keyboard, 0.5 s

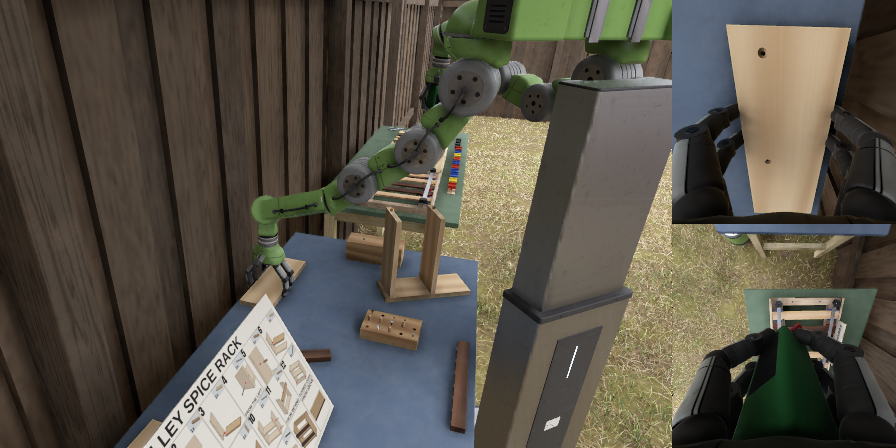R 363 331 1669, -4 100 4, -96 -5 26, 18, tips 20 -16 145, 18 18 145, -18 18 145, -18 -18 145. L -180 774 1160, 0 100 0, -95 0 31, 93, tips 19 56 148, 18 -53 147, -18 -53 147, -18 56 147. Base. Camera 790, 1 43 90, 100 -3 0

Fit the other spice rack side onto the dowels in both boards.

R> x15 L> d7 r38 s7 k1 q1 j1 x15
